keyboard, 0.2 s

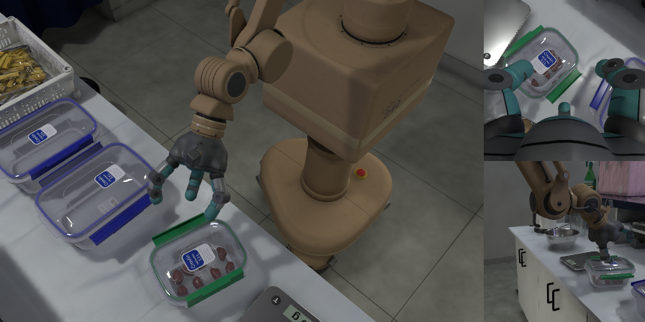R -96 711 476, -29 72 -64, -80 18 57, 90, tips 0 -55 120, 48 28 120, -48 28 120. Camera 882, 0 79 62, 100 0 0

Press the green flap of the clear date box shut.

> a4 f3 s1 k1
